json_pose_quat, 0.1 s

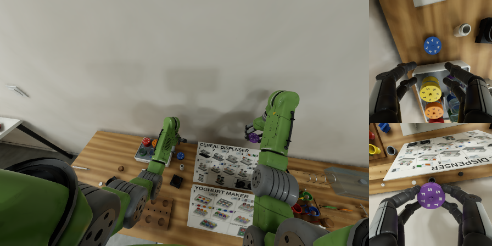R 533 -301 320, 1 0 -100, 13 99 0, 39, tips 19 -26 146, 18 29 146, -18 29 146, -18 -26 146. L 519 152 109, 0 1 -100, -98 22 0, 55, tips 19 36 147, 18 -36 146, -18 -36 146, -18 36 147. Base. Camera 110 12 882, 63 10 -77, 16 -99 0
{"right": {"position": [0.533, -0.301, 0.320], "rotation": [0.003, 0.066, 0.998, 0.001], "gripper": 0.039, "thumb": [0.019, -0.026, 0.146], "index": [0.018, 0.029, 0.146], "middle": [-0.018, 0.029, 0.146], "ring": [-0.018, -0.026, 0.146]}, "left": {"position": [0.519, 0.152, 0.109], "rotation": [0.001, -0.625, 0.780, 0.002], "gripper": 0.055, "thumb": [0.019, 0.036, 0.147], "index": [0.018, -0.036, 0.146], "middle": [-0.018, -0.036, 0.146], "ring": [-0.018, 0.036, 0.147]}, "base": [0.000, 0.000, 0.000]}

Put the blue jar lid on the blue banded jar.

{"right": {"gripper": 0.024, "thumb": [0.017, 0.004, 0.133], "index": [0.023, -0.013, 0.126], "middle": [-0.013, -0.015, 0.124], "ring": [-0.013, 0.014, 0.127]}, "left": {"position": [0.514, 0.130, 0.094], "rotation": [0.001, -0.602, 0.799, 0.003], "gripper": 0.056, "index": [0.018, -0.036, 0.147]}}
